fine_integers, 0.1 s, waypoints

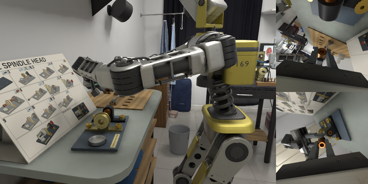R 479 -36 1008, 2 91 -42, -26 -40 -88, 21. L 480 -10 998, -24 -74 -63, 97 -12 -23, 27. Base. Camera 216 874 1229, 13 -96 -26, -99 -13 -2
47858,-3618,100843,-19890,2740,1446,2106,47953,-1048,99759,17985,17661,-10742,2706,0,0,0

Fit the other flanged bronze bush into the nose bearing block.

47835,-3677,100824,-19880,2742,1446,3306,47946,-1084,99787,17966,17565,-10696,2,-1,4,-2
